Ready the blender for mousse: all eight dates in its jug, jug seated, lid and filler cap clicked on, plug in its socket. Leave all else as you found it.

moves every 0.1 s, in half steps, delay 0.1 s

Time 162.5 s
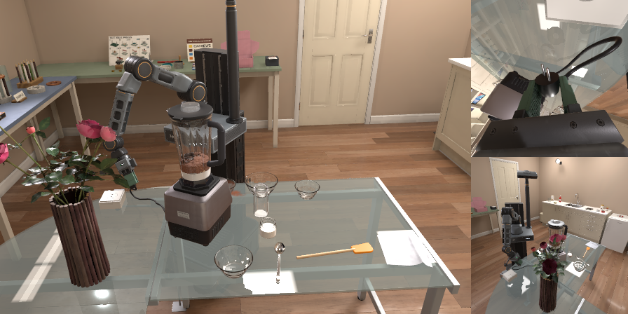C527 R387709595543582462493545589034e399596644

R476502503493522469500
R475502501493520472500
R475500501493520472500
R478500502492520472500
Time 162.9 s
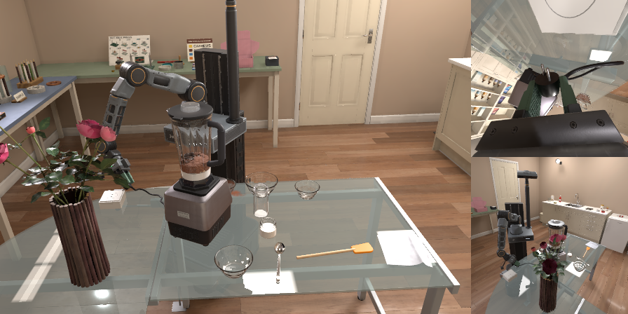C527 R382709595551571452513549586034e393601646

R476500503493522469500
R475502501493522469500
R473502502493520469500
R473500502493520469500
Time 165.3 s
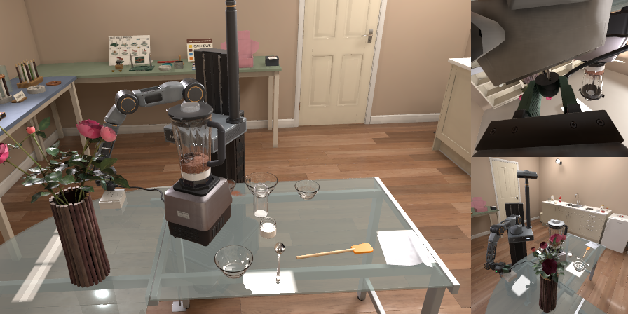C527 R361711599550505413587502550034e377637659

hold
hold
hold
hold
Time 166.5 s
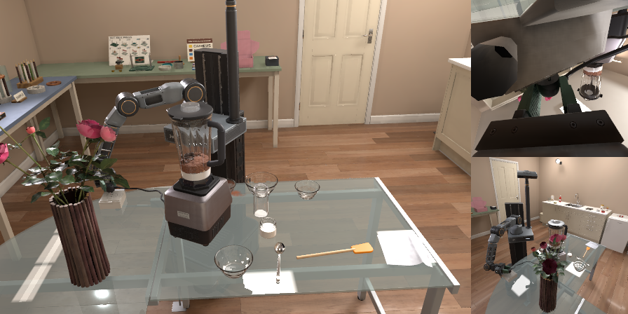C527 R361714598552504415585502552034e377640659

R500502500
hold
hold
hold
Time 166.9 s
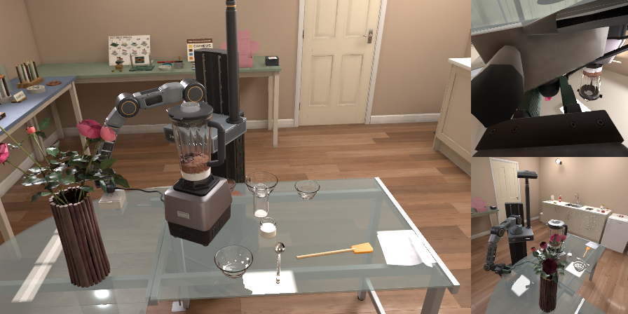C527 R361714598552505415585502552034e377641659

hold
hold
hold
hold
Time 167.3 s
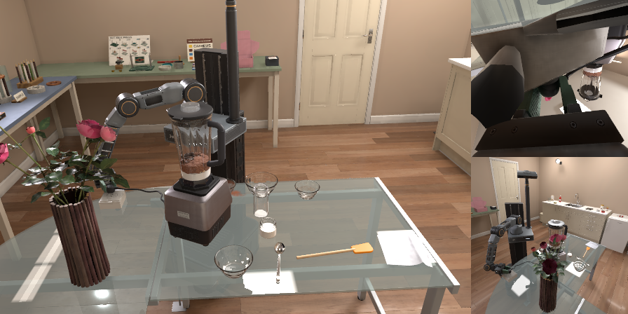C527 R361714598552505415585502552034e377641659

hold
R500502500
R500506500
R500508500
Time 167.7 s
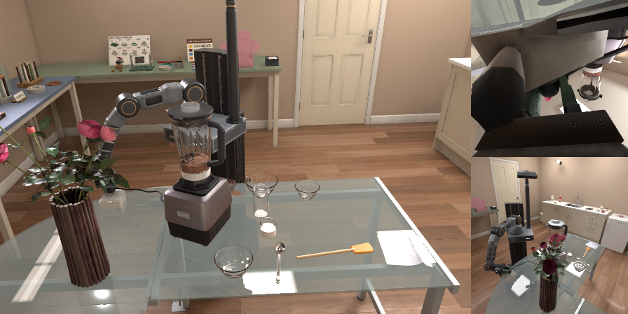C527 R361714598552505415585502552034e377641659

R500506500
R500506500
R500506500
R500506500
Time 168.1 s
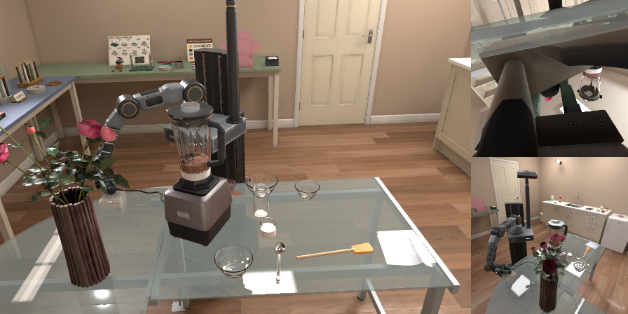C527 R361716598552505415585502552034e377642659

R500506500
R500500500
hold
hold
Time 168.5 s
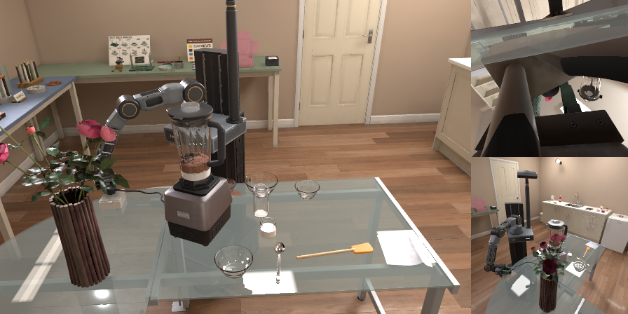C527 R361716598551504414586502552034e377643659

hold
hold
hold
hold
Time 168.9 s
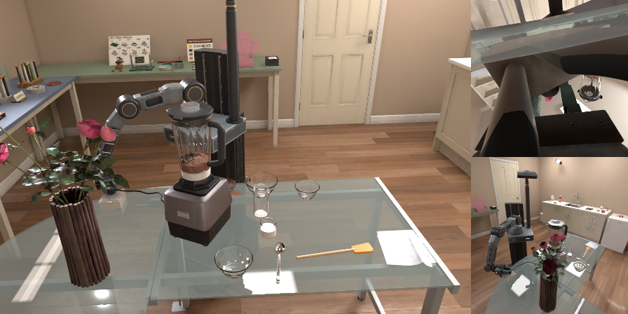C527 R361716598551504414586502552034e377643659

hold
hold
hold
hold
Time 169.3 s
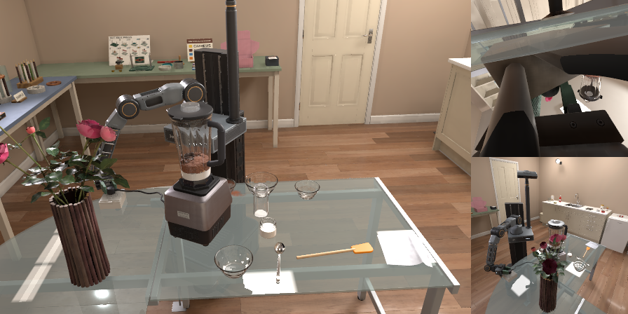C527 R361716598551504414586502552034e377643659

hold
hold
hold
hold
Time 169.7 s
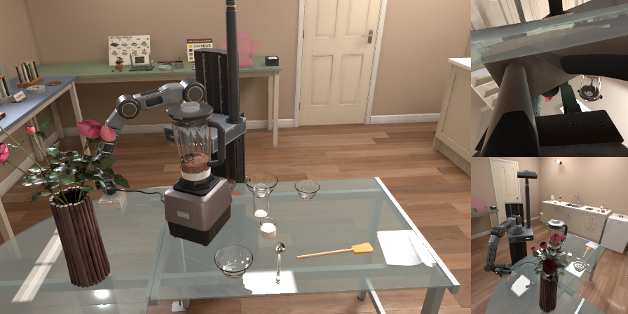C527 R361716598551504414586502552034e377643659

hold
hold
R500502500500500500500
R500504500500502500500
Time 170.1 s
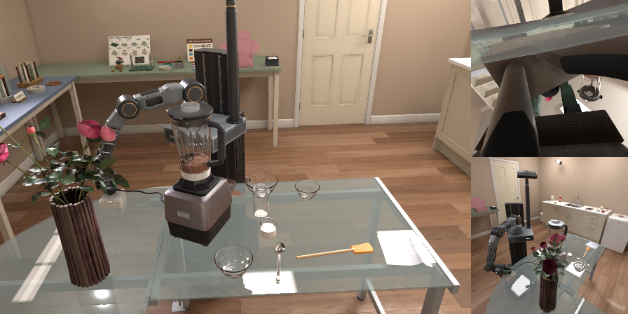C527 R361716598551504414586502552034e377643659

R499506498
R499510498502502499500
R499512498
R500514500
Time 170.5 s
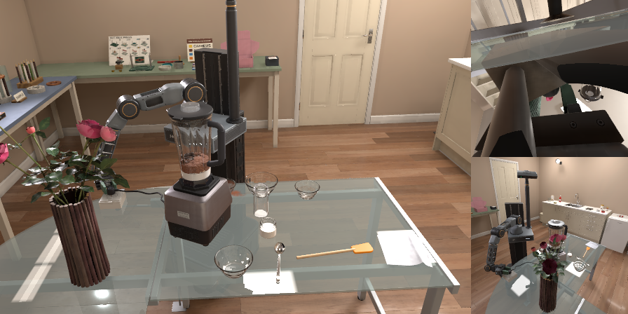C527 R361717598550504414586502550034e377643659

R500514500
R500514500
R500512500
R500516500
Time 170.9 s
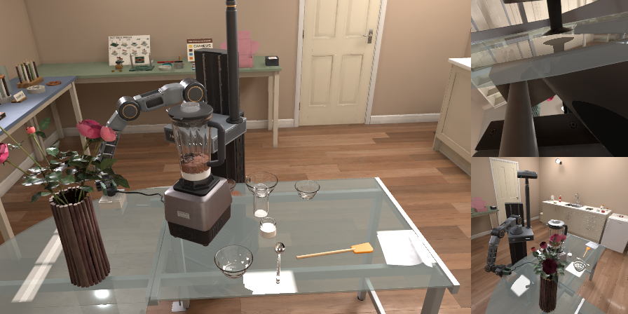C527 R361718598550503413587502550034e377645659

R501518497
R501520497
hold
hold
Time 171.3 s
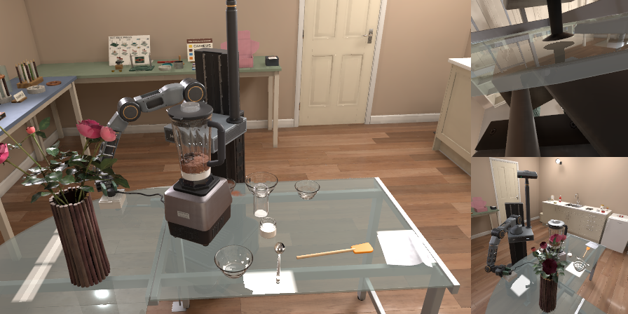C527 R361719598549503413587502549034e377647659

hold
hold
hold
hold
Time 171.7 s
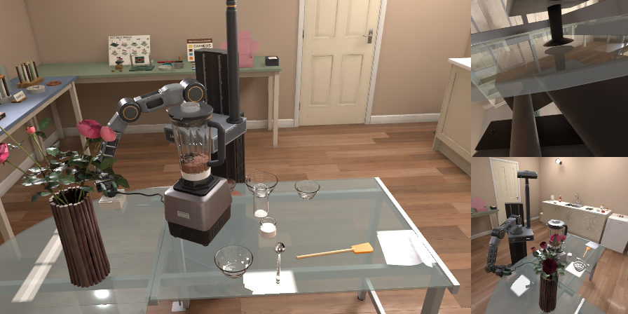C527 R361720598549503413587502549034e377647659

hold
hold
hold
hold
